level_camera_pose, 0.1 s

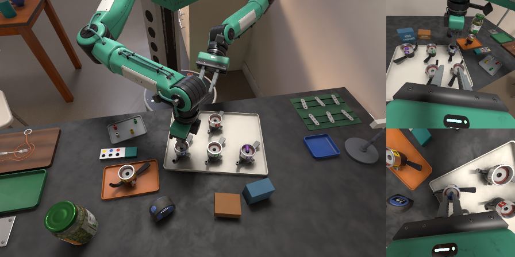R -36 564 382, -11 99 -2, 33 6 94, 11. L 42 505 571, -31 50 -81, -94 -1 35, 34. Camera 655, 0 79 61, 100 0 0
R491641346489599498533506594011 L511626393469550419406499535034

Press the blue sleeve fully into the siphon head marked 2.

R491642346485599495533510594000
